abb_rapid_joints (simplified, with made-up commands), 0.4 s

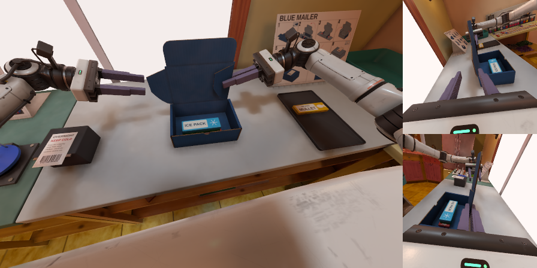R joints 62 57 -57 75 143 -74 -82, 533 -199 154, 8 95 -31, 100 -7 4, 5. L joints 69 42 -63 71 -41 66 -83, 575 86 162, 6 -95 -30, -99 -2 -13, 52. Torso joints 329. Base. Head -14 54. Camera 141 -17 429, 57 -14 -81, -23 -97 0
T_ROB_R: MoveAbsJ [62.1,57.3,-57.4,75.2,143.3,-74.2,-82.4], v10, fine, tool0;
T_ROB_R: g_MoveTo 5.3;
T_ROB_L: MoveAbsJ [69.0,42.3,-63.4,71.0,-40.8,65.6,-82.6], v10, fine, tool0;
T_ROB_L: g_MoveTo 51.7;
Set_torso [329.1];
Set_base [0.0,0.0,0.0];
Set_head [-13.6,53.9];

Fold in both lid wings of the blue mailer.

T_ROB_R: MoveAbsJ [62.0,57.3,-57.4,75.3,143.4,-74.1,-82.4], v10, fine, tool0;
T_ROB_R: g_MoveTo 0.0;
T_ROB_L: MoveAbsJ [69.2,38.0,-63.9,70.7,-44.2,59.3,-81.8], v150, fine, tool0;
Set_head [-13.7,53.9];
